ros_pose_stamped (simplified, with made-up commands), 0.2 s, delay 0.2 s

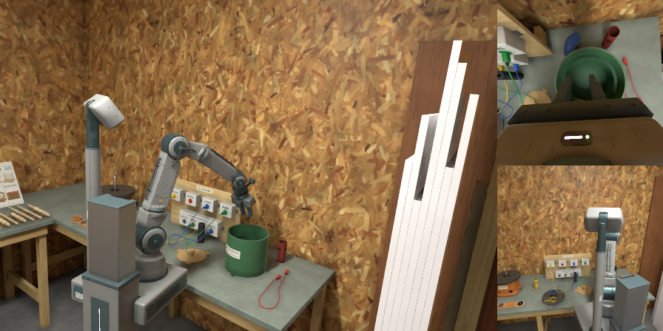R 511 -249 279, 45 -10 -89, -22 -97 0, 34. Base. Camera -1053 -821 892, 91 34 -22, 37 -93 8
pose: {position: {x: 0.5115, y: -0.2489, z: 0.2788}, orientation: {x: 0.965, y: -0.110, z: 0.238, w: 0.025}}
gripper: {position: 0.0337}
base: {forward: 0.0000, left: 0.0000, turn_left: 0.000}

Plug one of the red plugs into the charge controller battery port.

pose: {position: {x: 0.4657, y: -0.3651, z: 0.2755}, orientation: {x: 0.967, y: -0.114, z: 0.226, w: 0.026}}
base: {forward: -0.0002, left: 0.0000, turn_left: 0.000}
